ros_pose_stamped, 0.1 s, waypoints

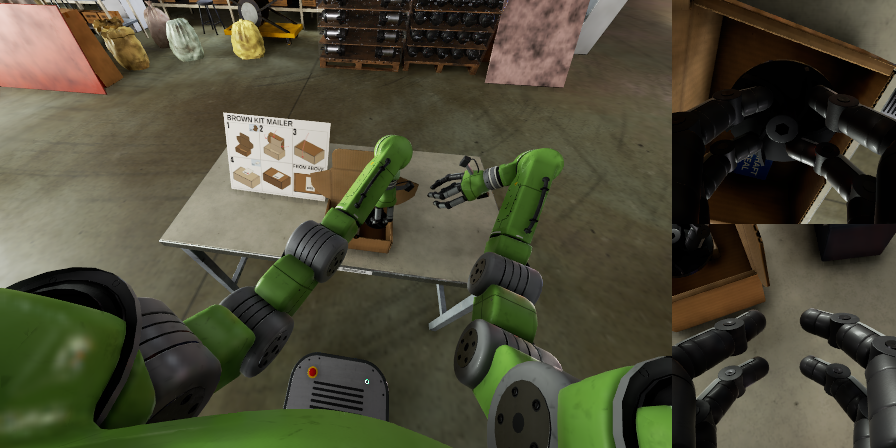R 657 -242 173, 23 65 -73, 94 -34 0, 22, tips 18 -19 146, 18 19 146, -18 19 146, -18 -19 146. L 585 -61 117, 0 0 -100, -95 -30 0, 21, tips 19 22 146, 18 -15 145, -18 -24 146, -18 10 142. Base. Camera 107 9 710, 58 9 -81, 14 -99 0
right_pose: {position: {x: 0.6571, y: -0.2418, z: 0.1727}, orientation: {x: -0.760, y: -0.535, z: -0.302, w: 0.212}}
right_gripper: {position: 0.0216}
right_thumb: {thumb_x: 0.0184, thumb_y: -0.0190, thumb_z: 0.1465}
right_index: {index_x: 0.0184, index_y: 0.0186, index_z: 0.1465}
right_middle: {middle_x: -0.0184, middle_y: 0.0189, middle_z: 0.1464}
right_ring: {ring_x: -0.0184, ring_y: -0.0193, ring_z: 0.1464}
left_pose: {position: {x: 0.5854, y: -0.0615, z: 0.1169}, orientation: {x: 0.805, y: -0.593, z: -0.001, w: 0.001}}
left_gripper: {position: 0.0210}
left_thumb: {thumb_x: 0.0192, thumb_y: 0.0220, thumb_z: 0.1458}
left_index: {index_x: 0.0184, index_y: -0.0150, index_z: 0.1448}
left_middle: {middle_x: -0.0184, middle_y: -0.0235, middle_z: 0.1459}
left_ring: {ring_x: -0.0184, ring_y: 0.0096, ring_z: 0.1416}
base: {forward: 0.0000, left: 0.0000, turn_left: 0.000}

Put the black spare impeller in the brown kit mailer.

right_pose: {position: {x: 0.6576, y: -0.2418, z: 0.1727}, orientation: {x: -0.764, y: -0.532, z: -0.300, w: 0.210}}
right_gripper: {position: 0.0214}
right_thumb: {thumb_x: 0.0184, thumb_y: -0.0192, thumb_z: 0.1463}
right_index: {index_x: 0.0184, index_y: 0.0189, index_z: 0.1466}
right_middle: {middle_x: -0.0184, middle_y: 0.0188, middle_z: 0.1466}
right_ring: {ring_x: -0.0184, ring_y: -0.0196, ring_z: 0.1465}
left_pose: {position: {x: 0.5904, y: -0.0606, z: 0.0599}, orientation: {x: 0.807, y: -0.591, z: -0.003, w: 0.002}}
left_gripper: {position: 0.0065}
left_thumb: {thumb_x: 0.0180, thumb_y: 0.0007, thumb_z: 0.1369}
left_index: {index_x: 0.0174, index_y: -0.0019, index_z: 0.1398}
left_middle: {middle_x: -0.0184, middle_y: 0.0055, middle_z: 0.1339}
left_ring: {ring_x: -0.0184, ring_y: -0.0082, ring_z: 0.1314}
base: {forward: 0.0001, left: 0.0005, turn_left: 0.000}
